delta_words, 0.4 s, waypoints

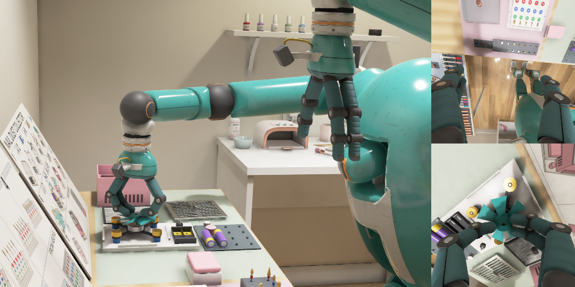R -153 425 1221, 0 100 1, -93 0 37, 21, tips 0 -19 130, 12 18 131, -12 18 132. L 161 163 834, 0 100 0, -25 0 97, 126, tips 0 75 145, 12 -74 147, -12 -74 147. Base. Camera 481, 1 21 98, 100 -4 0

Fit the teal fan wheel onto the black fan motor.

R right 1 down 10 near 1 tipaway 0 close 15t500507496i500493496m500494498 L right 0 B500500500
